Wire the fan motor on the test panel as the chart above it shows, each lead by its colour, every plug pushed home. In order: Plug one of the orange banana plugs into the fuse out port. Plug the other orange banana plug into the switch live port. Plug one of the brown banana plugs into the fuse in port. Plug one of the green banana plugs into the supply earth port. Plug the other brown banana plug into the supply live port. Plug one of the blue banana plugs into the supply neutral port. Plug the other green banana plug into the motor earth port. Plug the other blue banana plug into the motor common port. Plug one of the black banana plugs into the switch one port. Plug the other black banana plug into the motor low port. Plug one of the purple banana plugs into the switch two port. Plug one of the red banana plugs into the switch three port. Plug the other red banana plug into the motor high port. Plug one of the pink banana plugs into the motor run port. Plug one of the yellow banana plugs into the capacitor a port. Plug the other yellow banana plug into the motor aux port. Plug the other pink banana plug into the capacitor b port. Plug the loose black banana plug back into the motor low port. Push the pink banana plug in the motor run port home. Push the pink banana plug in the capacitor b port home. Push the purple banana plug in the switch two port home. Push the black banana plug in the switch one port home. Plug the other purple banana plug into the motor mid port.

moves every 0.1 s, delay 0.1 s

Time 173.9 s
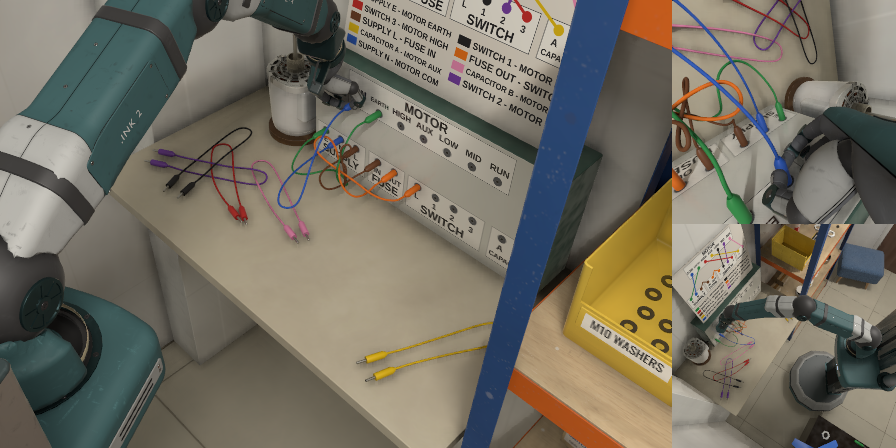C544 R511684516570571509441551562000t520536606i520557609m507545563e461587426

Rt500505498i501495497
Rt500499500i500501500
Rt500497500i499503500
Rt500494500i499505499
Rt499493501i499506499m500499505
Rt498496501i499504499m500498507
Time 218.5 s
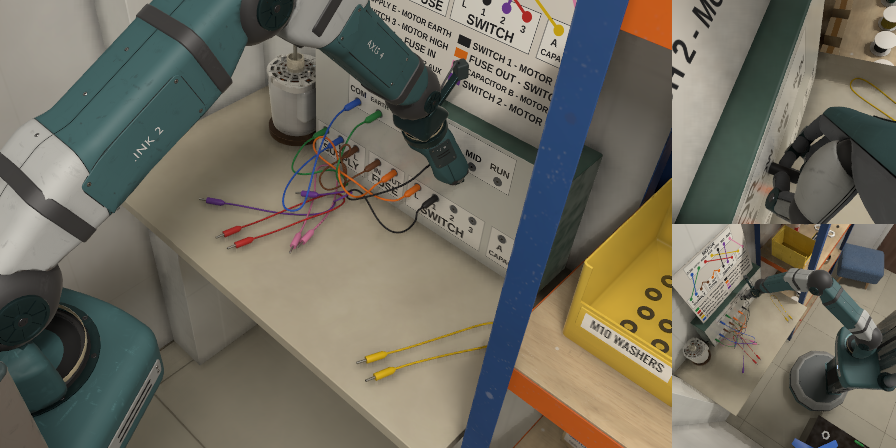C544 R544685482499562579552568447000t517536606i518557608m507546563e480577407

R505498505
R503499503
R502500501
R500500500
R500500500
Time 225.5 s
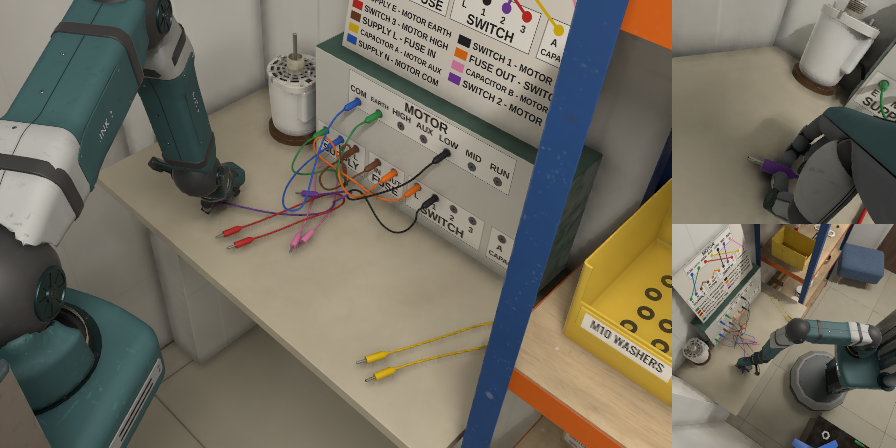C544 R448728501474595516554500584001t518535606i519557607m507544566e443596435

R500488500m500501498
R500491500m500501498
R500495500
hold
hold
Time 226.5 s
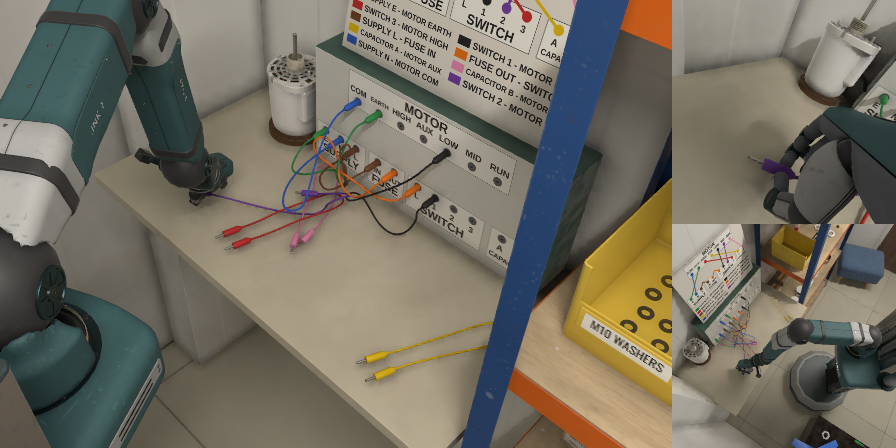C544 R440724500473595516550500587001t518535606i519556607m507545563e438592435

R468501498500494500500
R468501497500494500500t501508496
R468501497500494501500
R469500497500494501500
R469500498500494500500
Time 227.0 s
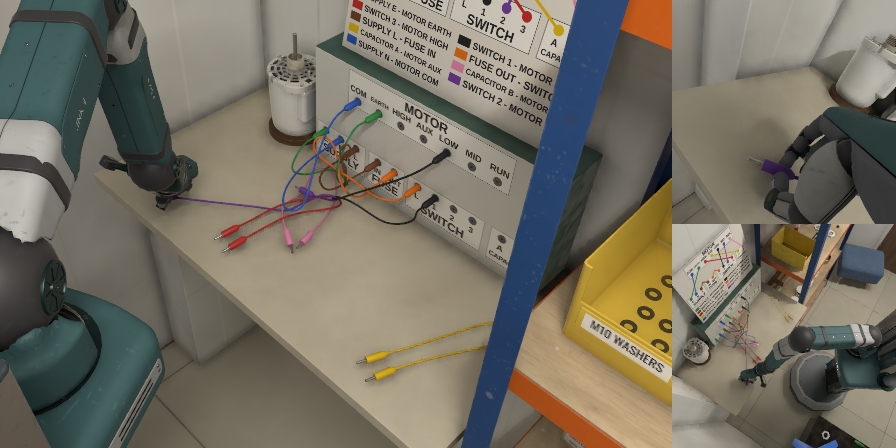C544 R424724498472595513540500591001t518535606i519556608m507545563e429592435

R469500498500494500500
R469501498500494500500
R474501498500495500500
R480500498500496500500
R489500499
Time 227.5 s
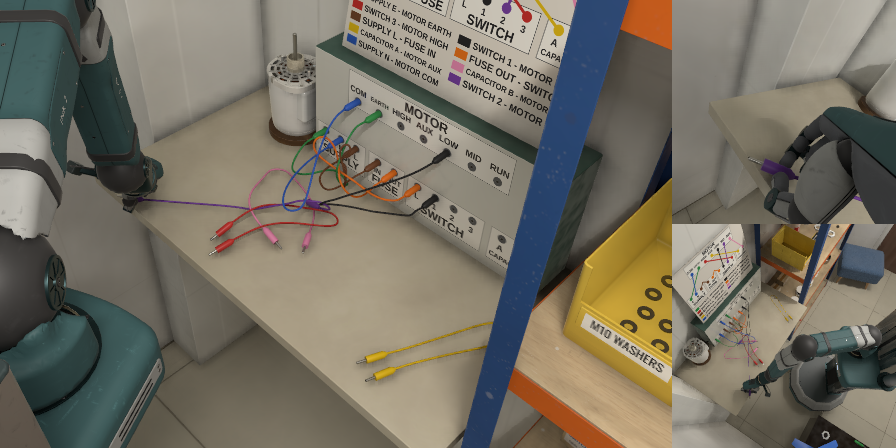C544 R410725496471595510531500595001t518535606i519556608m507545563e421592435

hold
R499500500
hold
hold
hold
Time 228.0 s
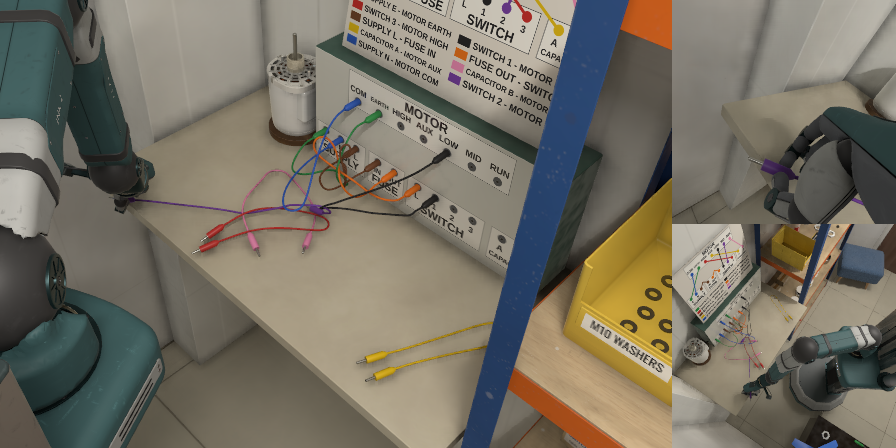C544 R408725496470595510530500595001t518535606i519556608m507545563e421592435

hold
hold
hold
hold
hold
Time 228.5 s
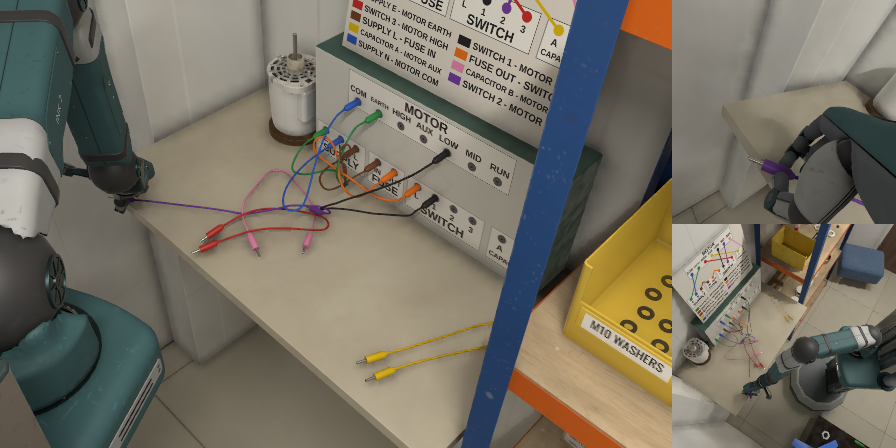C544 R408725496470595510530500595001t518535606i519556608m507545563e421592435

hold
hold
hold
R498500500
R496500500500499500500
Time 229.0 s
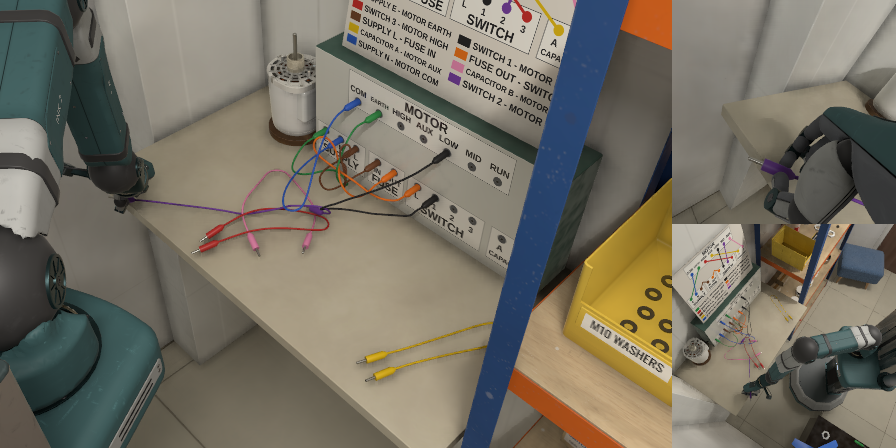C544 R408725496470595510530500595001t518535606i519556608m507545563e421592435

R494500500
R494500500500499500500
R494500500500499500500
R494500500500498500500
R494500500
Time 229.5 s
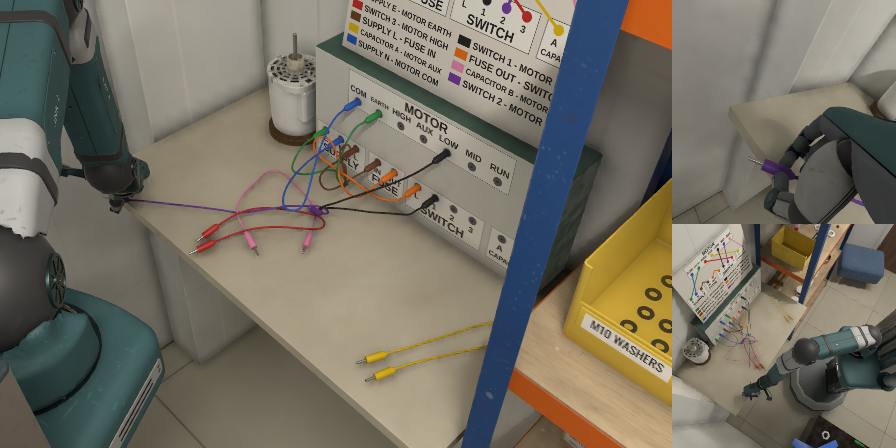C544 R405725496470595509528500596001t518535606i519556608m507545563e419592435

R494500500500499500500
R494500500500499500500
R494500500500499500500
R494500500500499500500
R494500500500499500500
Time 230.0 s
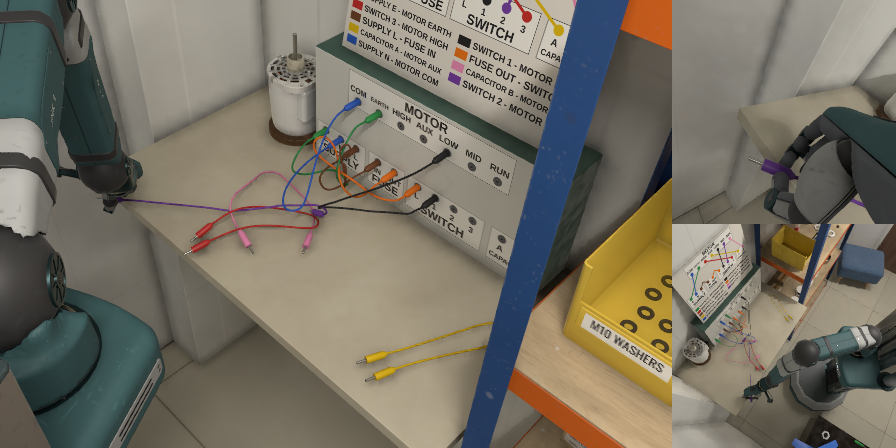C544 R402725496470595508526500597001t518535606i519556608m507545563e417592435

R495500500500499500500
hold
hold
hold
hold
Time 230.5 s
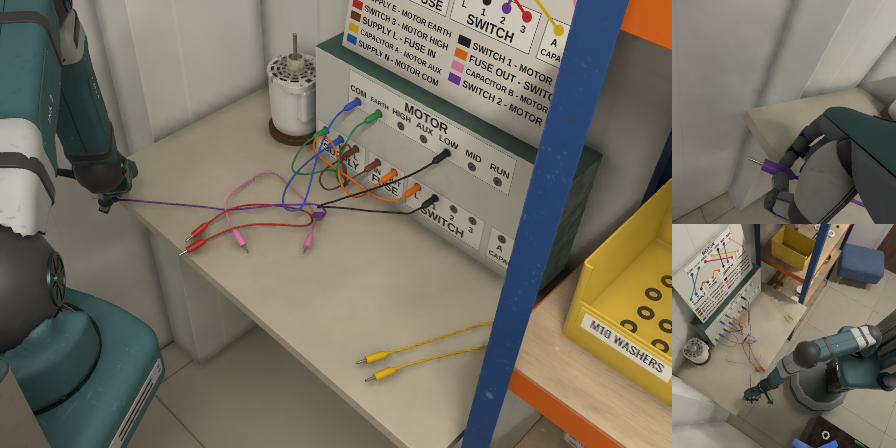C544 R400725496470595508525500597001t518535606i519556608m507545563e417593435

hold
hold
hold
hold
hold
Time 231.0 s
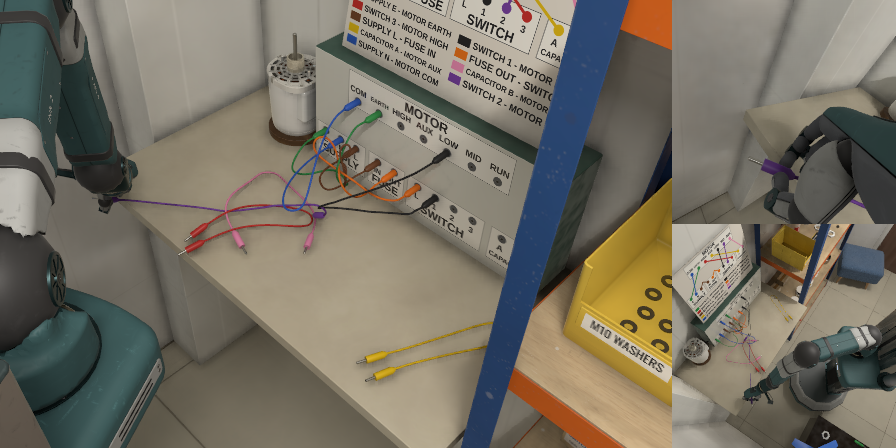C544 R400725496470595508525500597001t518535606i519556608m507545563e417593435

hold
R507499505500501500500
R515498511500503500500
R520498514500504500500
R522498515500504500500
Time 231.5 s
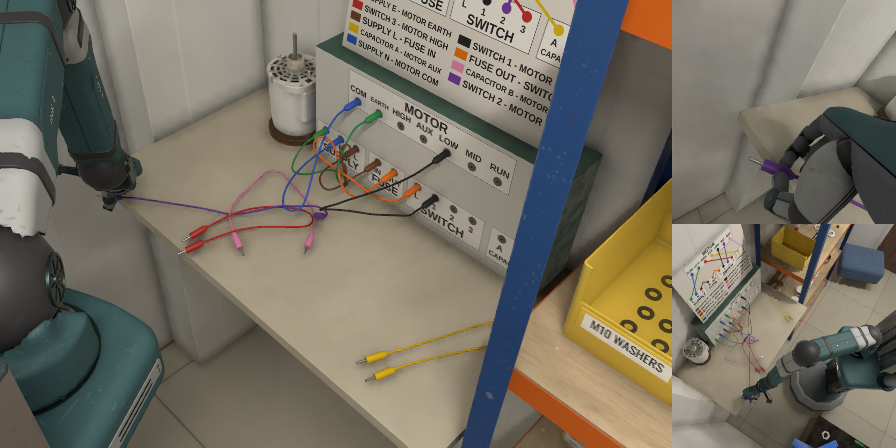C544 R404724499470595509528500596001t518535606i519556608m507545563e419593435

R523499514500504500500
R524499513500505500500
R526500511500505500500
R526500510500505500500
R526501509500505500500
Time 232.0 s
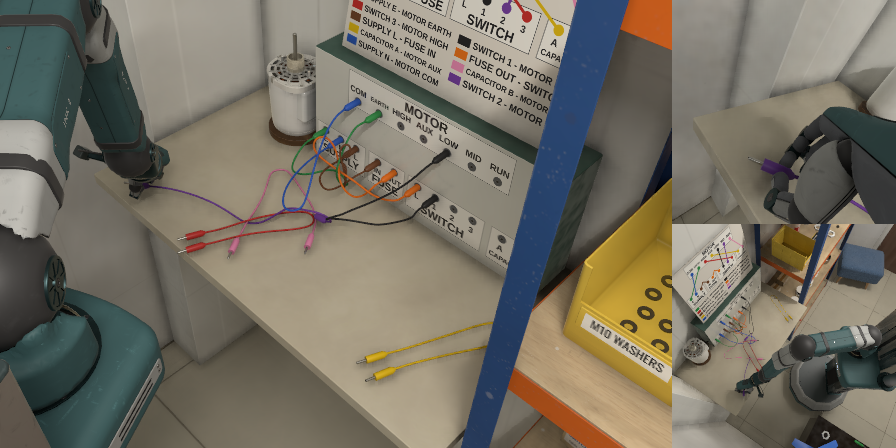C544 R417724507471595511536500593001t518535606i519556608m507545563e426595436

R526501508500505500500
R523502506500504499500
R519501505501503499500
R511500502
hold
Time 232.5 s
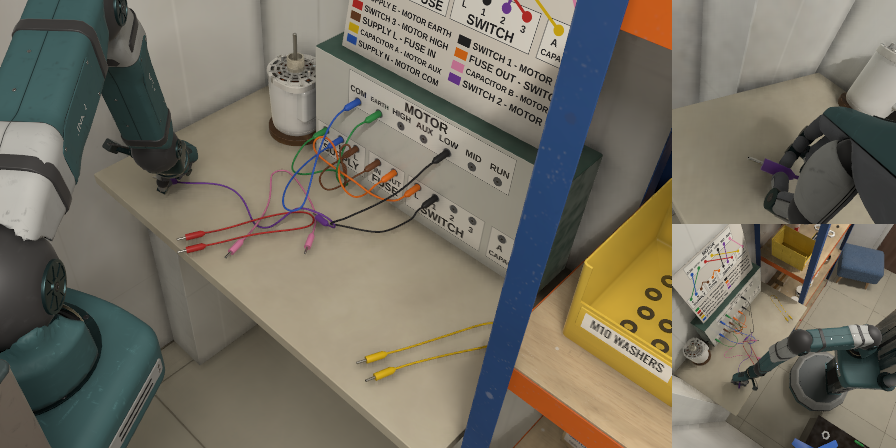C544 R427725510472595513542500591001t518535606i519556608m507545563e431597437

hold
R501500500
hold
hold
R500506500499499499500
R500511500498497498500
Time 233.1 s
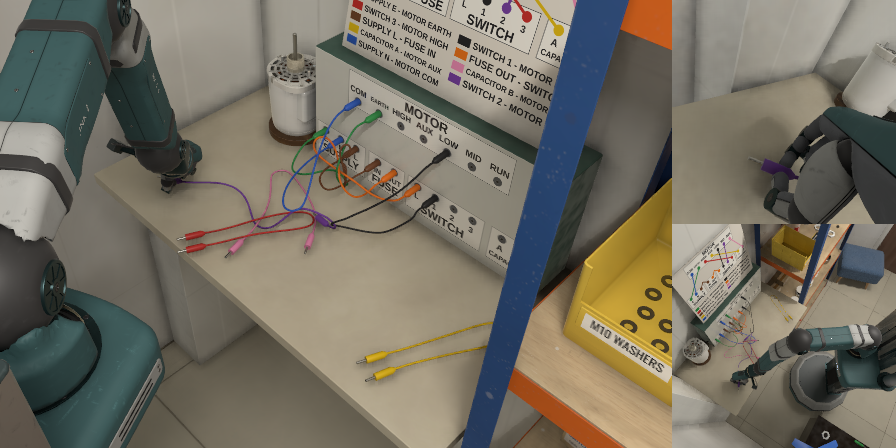C544 R427725510472595513542499591001t518535606i519556608m507545563e431597437

R500513500498497497500
R500510500498497498500
R500506500
R500502500500499499500
R500500500
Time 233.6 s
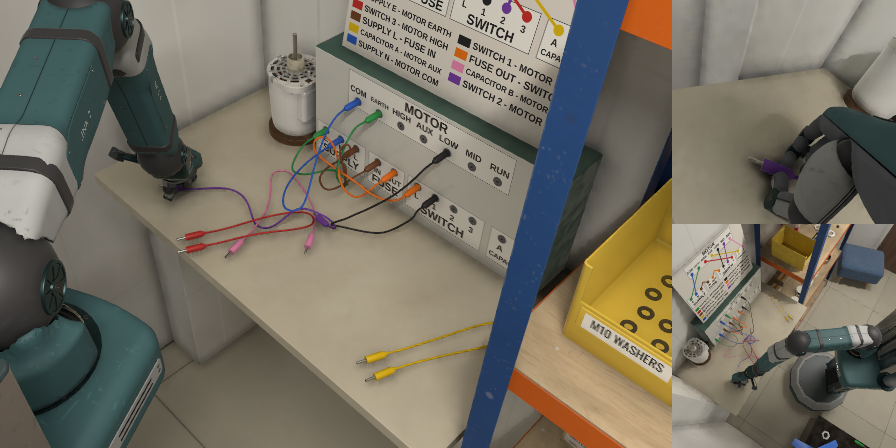C544 R427730510475596509538501593001t518535606i519556608m507545563e431601438

hold
hold
Rt501505498i501495498
Rt500501499i500499499
Rt500498500i500501500
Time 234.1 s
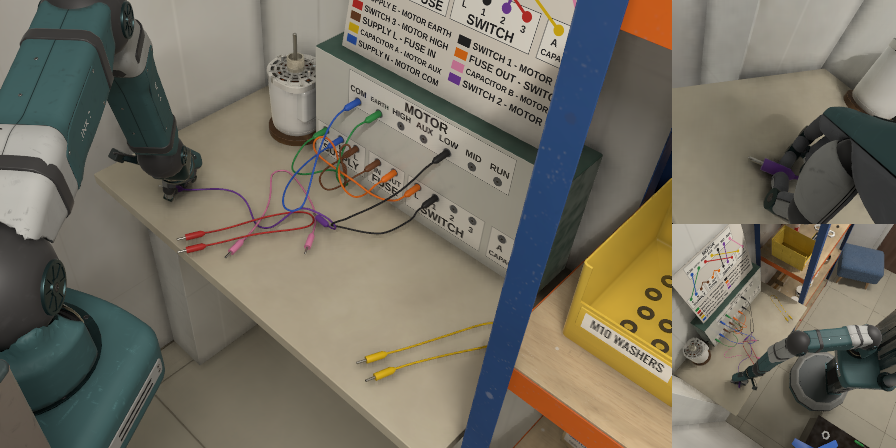C544 R427730510475596510537500593001t518535606i519556608m507545563e431601438

Rt500496501i500503500
Rt500494501i499508500m500500501
Rt499492500i499510499m500499506
Rt499497499i499506499m500498507
Ri500502500m500499507
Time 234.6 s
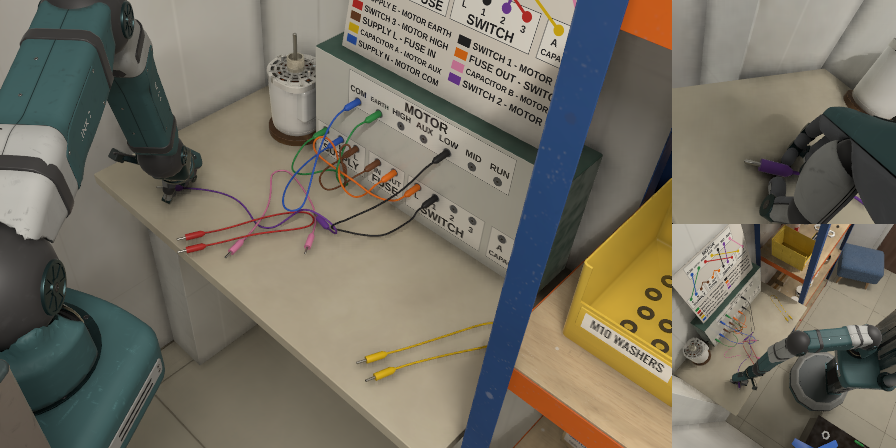C544 R427730510475596510537500593013t518527607i518566608m507544566e431601438

Rm499500506
Rt500501500
hold
hold
Rm500500501
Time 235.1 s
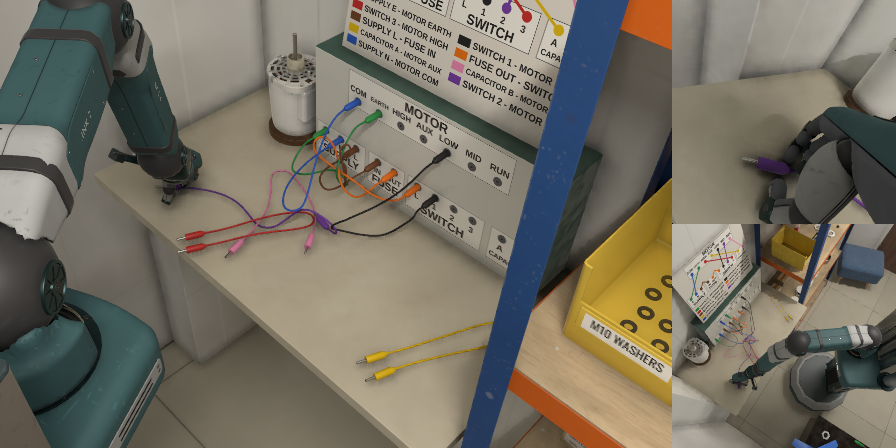C544 R427730510475596510537500593012t517528606i518566608m506543573e431601438

R500495500i500499500
R501486500
R509477496500502500500
R525471487500506501500
R541471478500509501500
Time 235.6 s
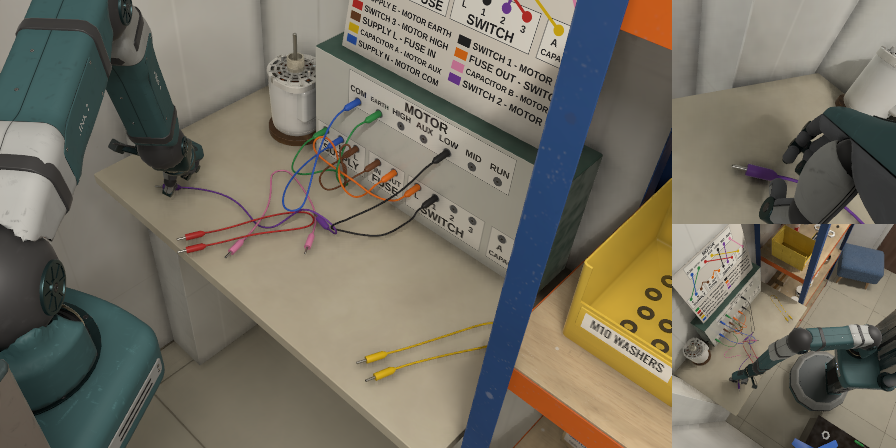C544 R434720507475596512542500591011t517528606i518566608m506543574e434593435

R553475473500512501500
R559479471500513501500
R561480470500514501500
R562480469500515501500
R563480468501515501500
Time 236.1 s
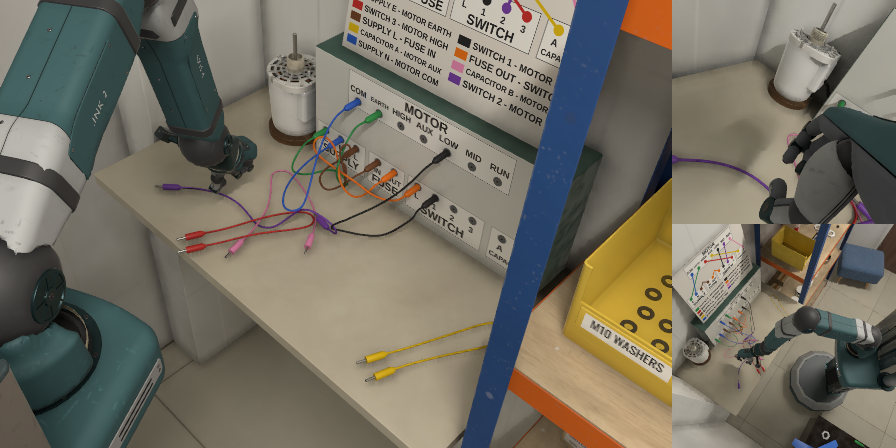C544 R464708492477595518563500577011t517528606i518566608m506543574e449579427

R563483468501515501500
R563489468500515501500
R557500471500514500500
R547514476500511500500
R535522483500508500500
